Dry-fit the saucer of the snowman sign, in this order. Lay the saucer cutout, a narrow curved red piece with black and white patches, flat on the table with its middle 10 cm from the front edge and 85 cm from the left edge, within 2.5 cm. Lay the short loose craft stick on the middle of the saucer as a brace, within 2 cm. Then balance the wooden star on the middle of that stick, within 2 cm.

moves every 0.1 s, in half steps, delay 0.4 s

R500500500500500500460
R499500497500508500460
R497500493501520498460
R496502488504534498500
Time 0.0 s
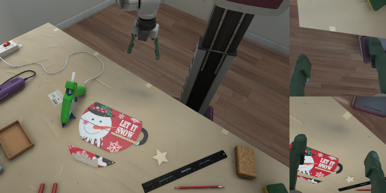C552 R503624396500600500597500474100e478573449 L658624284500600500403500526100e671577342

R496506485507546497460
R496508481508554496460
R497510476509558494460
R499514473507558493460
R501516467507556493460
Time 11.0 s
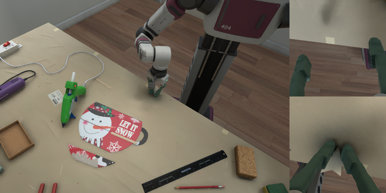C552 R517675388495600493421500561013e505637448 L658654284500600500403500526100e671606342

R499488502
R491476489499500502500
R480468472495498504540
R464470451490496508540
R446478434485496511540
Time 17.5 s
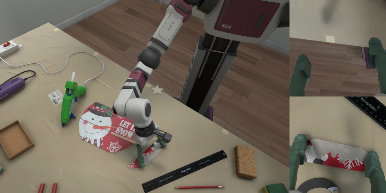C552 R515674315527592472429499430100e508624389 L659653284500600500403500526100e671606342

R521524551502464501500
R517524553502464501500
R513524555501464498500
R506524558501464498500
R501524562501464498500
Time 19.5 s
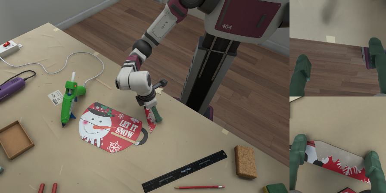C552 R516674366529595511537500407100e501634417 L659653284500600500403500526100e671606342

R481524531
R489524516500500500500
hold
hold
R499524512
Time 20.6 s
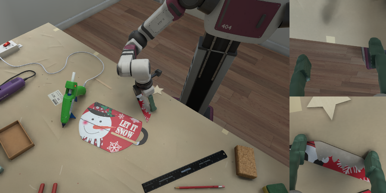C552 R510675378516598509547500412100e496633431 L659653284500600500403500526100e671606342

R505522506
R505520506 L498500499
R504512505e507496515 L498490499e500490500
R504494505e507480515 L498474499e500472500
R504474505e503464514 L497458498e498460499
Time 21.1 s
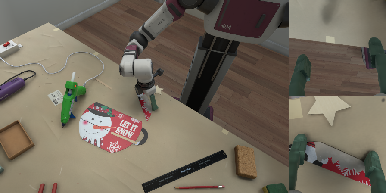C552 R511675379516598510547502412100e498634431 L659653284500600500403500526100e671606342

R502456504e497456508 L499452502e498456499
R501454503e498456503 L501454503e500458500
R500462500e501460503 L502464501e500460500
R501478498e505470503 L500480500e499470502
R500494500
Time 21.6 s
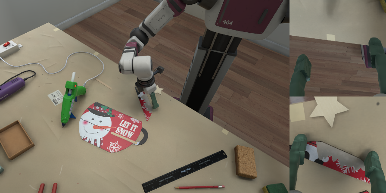C552 R512671380518598510547501412100e498630433 L658646284500600500403500526100e671601342

hold
R500500500 L500500500
hold
hold
R491500503500512500460
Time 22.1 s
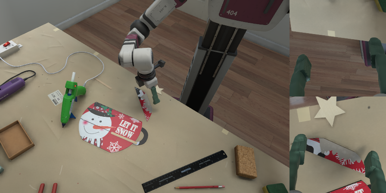C552 R512664380518598510547500412100e499621433 L658640284500600500403500526100e671592342

R483500507501524498460
R474500509501536496460
R468502512502546494500
R464502514502552494460
R462502513500554493464 L500500500
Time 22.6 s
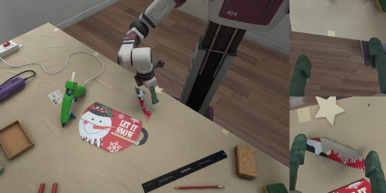C552 R511664380519598509541500409100e498620434 L658640284500600500403500526100e671592342

R462502513499554494500
R462502513499554494500
R462502510499554494500
R462502510497552493500
R460504512496554495500
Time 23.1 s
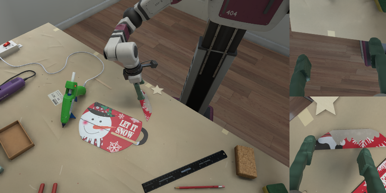C552 R501664384526596499495500400070e491612442 L658640284500600500403500526100e671592342

R462504513496554495500 L500500500
R462502513496552495500
R459502513495552497500
R460502512495554497500
R460502512495554497500
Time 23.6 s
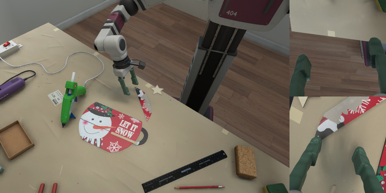C552 R490665387527595483446500416055e486604453 L658640284500600500403500526100e671592342

R459502513494554498500
R459502513494554498500
R459500513494552498500
R459502513493552500500
R458502512494554501500
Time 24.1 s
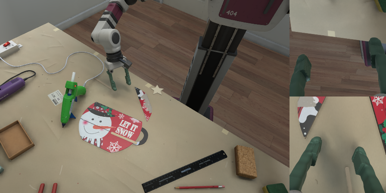C552 R479666390518593467411501454055e485596462 L658640284500600500403500526100e671592342

R458502512494554501500
R459502513493554503500
R458502515493554503500
R458500515493552503500
R461500514494550501500
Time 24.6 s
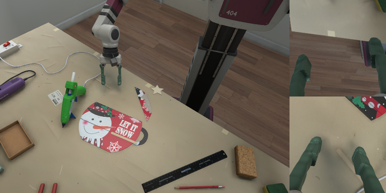C552 R467666394498590457400500504055e486591468 L658640284500600500403500526100e671592342

R469500513496542502500
R477500508498530503500
R488500504499516502500
hold
hold
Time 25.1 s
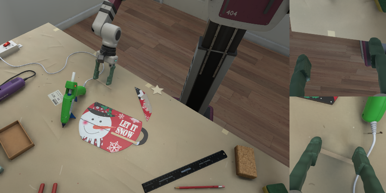C552 R456666398475587458414500551055e485587469 L658640284500600500403500526100e671592342

R499516497
R500530493501502498500
R500532493
R498528496
R498524499
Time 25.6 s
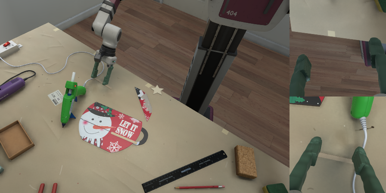C552 R454666398470586460420500559055e484586468 L658640284500600500403500526100e671592342

R502518501
R509512508500504500500
R513512516501512498500
R520512524503520495500
R526512530506528495500
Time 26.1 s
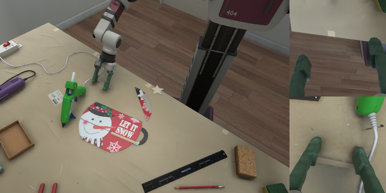C552 R454674397470587460420500560056e487595467 L658639284500600500403500526100e671592342

R528512534506532492500
R524512536506532492500
R520512534505532493500
R516514526503532492500
R517514521504532491500
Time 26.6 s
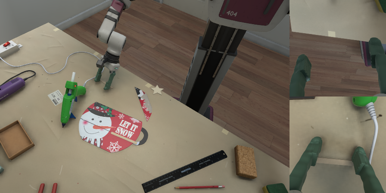C552 R456674399464587466431500572055e487594468 L659640284500600500403500525100e671592342

R520514521502534490500
R523514523502534490500
R526514525502534487500
R526514523502532487500
R524514519502532487500
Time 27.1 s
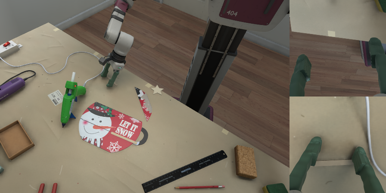C552 R461674405459589480454499589056e488595468 L658640284500600500403500526100e671592342

R524514514501532481500
R526514511500530478500
R526514508500530478500
R529514508500530478500
R532514507499528480500 L498500499
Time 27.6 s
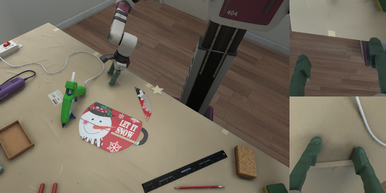C552 R466674410462592494482499598056e489597467 L659640284500600500403500526100e671592342

R534514507496528481500 L500500500
R533512505498528482500
R529512503497530483500
R532512500496532485500
R531512497495532487500
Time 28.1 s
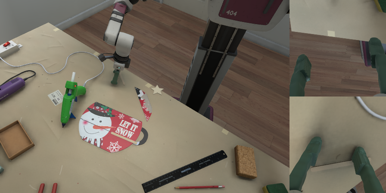C552 R471674411477597502509500600055e487597465 L658640284500600500403500526100e671592342

R529512496495530487500
R532510493495530487500
R522492493
R513476492498498496490
R501476488500474500481 L499500497
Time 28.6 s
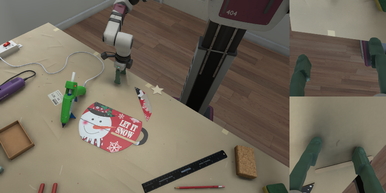C552 R477675412489599504536500593055e488598464 L658639284500600500403500526100e671592342

R500490483501452503500
R499498480501442506500 L499500502
R500500478501440506500
R499500477499440504500
R499500477499440504500
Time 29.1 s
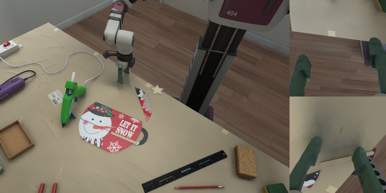C552 R481671409493600503533500595055e486596464 L659639284500600500403500525100e671592342

R500500478499440504500
R500500478498440503500
R499500477498438503500
R499500477498438503500
R500500478497440505500
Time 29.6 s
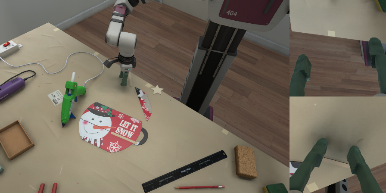C552 R481671403488599497475500597036e487599462 L658639284500600500403500526100e671592342

R500500478495440504500
R500500478496440502500
R500500478496444502500 L500500500
R501500484496456502500
R501500488497468501500
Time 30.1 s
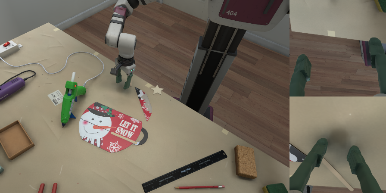C552 R480671397489599488426500567036e487600461 L658640284500600500403500526100e671592342

R501500496500484500500
R501500498500496500500
hold
R500500500
R502500501499498502464
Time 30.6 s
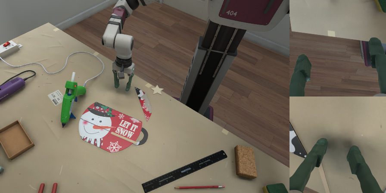C552 R481671392494598482405500530036e487601460 L658640284500600500403500526100e671592342

R508502503497490501500
R515502506497480501500
R520502506497476501500
R520502506497476501500
R520502506496476499500
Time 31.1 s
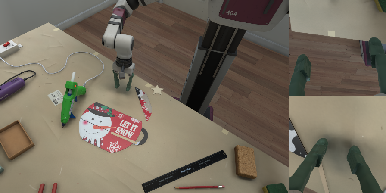C552 R481671392494598481404500528036e487601460 L658640284500600500403500526100e671592342

R520502506496474499500
R520504506497476501500
R520506506497478501500
R517508504496482499500
R511514502498488499500
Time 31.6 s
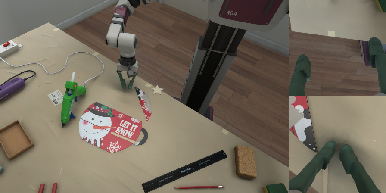C552 R486671394499597477400500505004e489601463 L658640284500600500403500526100e671592342

R506520502500494500500
R502518501
R500512510504500501500
R497508518509502501500
R491508523512508501500
